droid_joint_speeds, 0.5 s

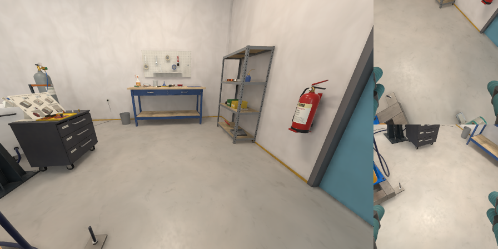R joints 86 75 -16 102 -79 88 -99, 482 -211 1325, 56 55 -62, 81 -53 27, 126, tips 0 -75 146, 12 74 147, -12 74 147. L joints 22 124 17 101 -43 64 -90, 440 311 1291, 56 -39 -73, -47 -88 11, 126, tips 0 75 145, 12 -74 147, -12 -74 147. Torso joints 472. Base. Head 0 20. Camera 200 0 1065, 94 0 -34, 0 -100 0

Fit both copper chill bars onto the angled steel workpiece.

[0.01, 0.00, 0.00, 0.00, 0.00, 0.00, 0.01, 0.00, 0.000, 0.000, 0.000, 0.000, 0.000, 0.000, 0.000, 0.000, 0.000, 0.01, -0.01, 0.00, 0.00, -0.01, 0.01, 0.00, 0.00, 0.000, 0.000, 0.000, 0.000, 0.000, 0.000, 0.000, 0.000, 0.000, 0.000, 0.173, 0.017, 0.050, 0.00, 0.00]
